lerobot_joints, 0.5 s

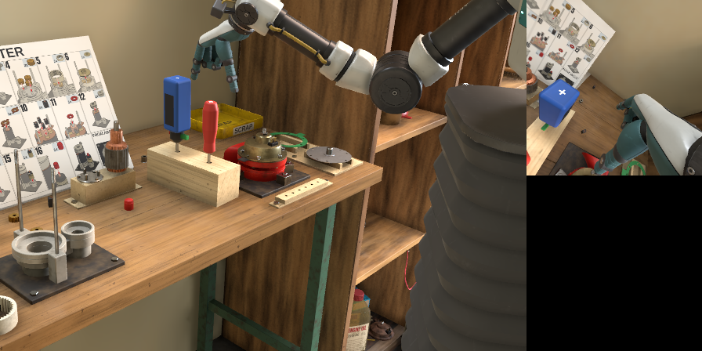R joints 32 13 85 -7 -85 29, 576 -379 197, 0 0 -100, 83 -56 0, 72, tips 15 -12 123, 15 106 124, 6 43 75, -10 40 67, -21 39 61. Torso joints 452. Base. Camera 351 975 557, 7 -92 -38, -99 -11 7
{"j1.pos": 32.4, "j2.pos": 13.4, "j3.pos": 84.7, "j4.pos": -6.7, "j5.pos": -85.0, "j6.pos": 29.0, "grip.pos": 75, "thumb_x.pos": 14.9, "thumb_y.pos": -12.2, "thumb_z.pos": 123.0, "index_x.pos": 15.3, "index_y.pos": 105.7, "index_z.pos": 123.7, "middle_x.pos": 5.7, "middle_y.pos": 43.4, "middle_z.pos": 74.9, "ring_x.pos": -10.0, "ring_y.pos": 40.1, "ring_z.pos": 67.5, "little_x.pos": -21.4, "little_y.pos": 39.0, "little_z.pos": 61.4, "t1.pos": 452.1, "forward.pos": 0.0, "left.pos": 0.0, "turn_left.pos": 0.0}

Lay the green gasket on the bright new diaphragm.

{"j1.pos": 20.2, "j2.pos": 25.6, "j3.pos": 96.1, "j4.pos": 5.0, "j5.pos": -84.9, "j6.pos": 33.2, "grip.pos": 40, "thumb_x.pos": 15.1, "thumb_y.pos": 11.0, "thumb_z.pos": 113.3, "index_x.pos": 15.3, "index_y.pos": 80.1, "index_z.pos": 111.2, "middle_x.pos": 5.7, "middle_y.pos": 43.3, "middle_z.pos": 74.5, "ring_x.pos": -10.0, "ring_y.pos": 40.2, "ring_z.pos": 66.6, "little_x.pos": -21.4, "little_y.pos": 39.6, "little_z.pos": 60.3, "t1.pos": 452.1, "forward.pos": 0.0, "left.pos": 0.0, "turn_left.pos": 0.0}
